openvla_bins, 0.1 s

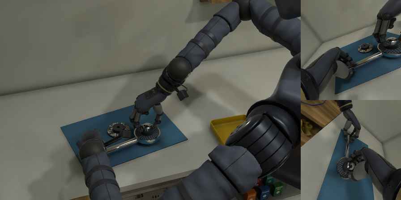R -9 85 1361, 0 81 59, -97 14 -19, 35, tips 15 22 124, 24 72 125, 6 73 125, -10 40 65, -21 39 59. L -150 161 1315, 18 51 84, 45 71 -54, 12, tips 15 -32 124, 20 -58 125, 4 -60 124, -12 -60 121, -28 -56 109. Base. Camera 926, 0 -81 -58

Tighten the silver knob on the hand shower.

128 128 128 127 111 117 95 128 128 128 128 128 128 128 128 128 128 128 128 128 128 128 128 128 128 128 128 128 0 128 128 128 128 128 128 128 128 128 128 128 128 128 128 128 128 128 128
